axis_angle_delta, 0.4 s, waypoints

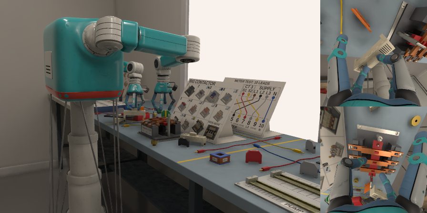R 392 14 139, 1 1 -100, -84 55 -1, 44, tips 0 -29 123, 96 0 108, 0 28 123, -96 0 108. L 318 197 116, -11 -23 -97, 89 -45 1, 24, tips 0 18 122, 76 0 122, 0 -19 121, -81 0 120. Base. Camera -297 -1329 381, 44 88 -15, 89 -45 0

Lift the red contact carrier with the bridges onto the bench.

right position: -0.4 1.3 -2.0; rotation: -0.11 0.34 0.94 2.1; gripper: 4.4; thumb: 0.0 0.0 0.0; index: 0.0 0.0 0.0; middle: 0.0 0.1 0.0; ring: 0.0 0.0 0.0
left position: 0.1 0.0 -5.7; rotation: -0.52 -0.39 -0.76 0.4; gripper: 0.9; thumb: 0.0 -2.0 -1.2; index: 0.0 0.0 0.0; middle: 0.0 2.7 -1.7; ring: -0.4 0.0 -0.3
base: 0.0 0.0 0.0
